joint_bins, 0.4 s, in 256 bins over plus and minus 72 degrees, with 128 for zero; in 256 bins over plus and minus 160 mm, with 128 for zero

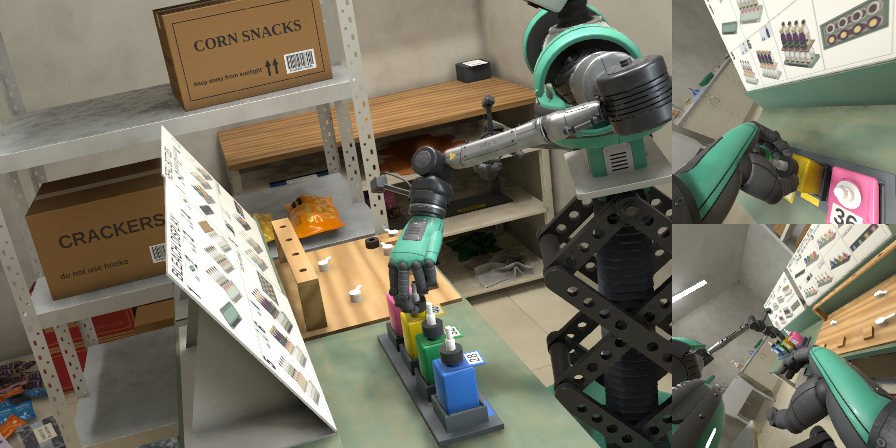R joints -27 12 -2 138 95 -80 14, 197 -6 184, -59 80 -1, 80 59 0, 51, tips 15 14 124, 24 80 126, 6 80 125, -10 40 66, -21 39 60. L joints 59 105 -68 123 52 -75 97, 368 524 127, -1 0 -100, -39 -92 0, 24, tips 17 -26 124, 24 -64 125, 6 -66 125, -9 -40 60, -21 -39 54. Torso joints 258. Base. Camera 200 1676 707, 22 -91 -34, -97 -17 -17

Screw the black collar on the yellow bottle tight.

128 128 128 129 128 128 129 135 128 128 128 128 128 128 128 128 128 128 128 128 128 128 128 119 147 125 123 158 192 45 24 127 126 127 128 130 127 128 129 127 127 127 127 128 127 127 126 128 128 128
